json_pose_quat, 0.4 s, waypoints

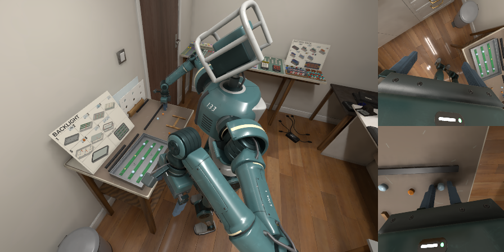R 292 -564 13, 0 0 -100, -25 -97 0, 30. L 303 330 385, 22 9 -97, 38 -92 0, 110. Base. Camera 297 562 884, -13 -71 -69, -99 13 5
{"right": {"position": [0.292, -0.564, 0.013], "rotation": [0.001, -0.992, 0.127, -0.001], "gripper": 0.030}, "left": {"position": [0.303, 0.330, 0.385], "rotation": [0.025, -0.974, -0.194, -0.117], "gripper": 0.110}, "base": [0.000, 0.000, 0.000]}

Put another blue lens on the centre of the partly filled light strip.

{"right": {"rotation": [-0.001, -0.992, 0.127, 0.003], "gripper": 0.015}, "left": {"position": [0.302, 0.330, 0.385]}}
